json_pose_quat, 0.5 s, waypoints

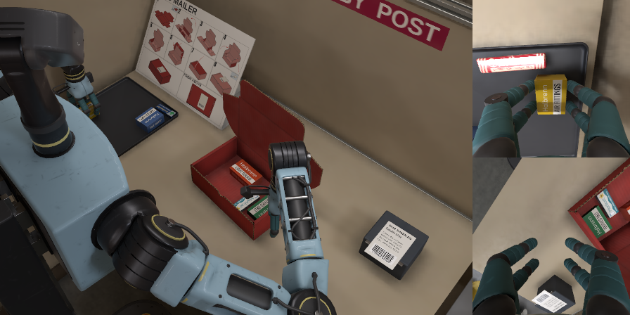R 403 -208 966, 0 0 -100, 65 76 0, 40, tips 18 -28 131, 19 28 131, -19 28 131, -19 -28 131. L 308 559 829, 0 0 -100, -3 100 0, 42, tips 18 28 131, 19 -29 131, -19 -29 131, -19 29 132. Base. Camera -88 -618 1919, 43 49 -76, 75 -66 0
{"right": {"position": [0.403, -0.208, 0.966], "rotation": [0.000, 0.345, 0.939, -0.002], "gripper": 0.040, "thumb": [0.018, -0.028, 0.131], "index": [0.019, 0.028, 0.131], "middle": [-0.019, 0.028, 0.131], "ring": [-0.019, -0.028, 0.131]}, "left": {"position": [0.308, 0.559, 0.829], "rotation": [0.002, 0.017, -1.000, -0.001], "gripper": 0.042, "thumb": [0.018, 0.028, 0.131], "index": [0.019, -0.029, 0.131], "middle": [-0.019, -0.029, 0.131], "ring": [-0.019, 0.029, 0.132]}, "base": [0.000, 0.000, 0.000]}

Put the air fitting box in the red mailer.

{"right": {"thumb": [0.018, -0.029, 0.131], "middle": [-0.019, 0.029, 0.131]}, "left": {"position": [0.310, 0.554, 0.864], "gripper": 0.025, "thumb": [0.018, 0.015, 0.127], "index": [0.019, -0.009, 0.126], "middle": [-0.019, -0.009, 0.125], "ring": [-0.019, 0.009, 0.126]}}
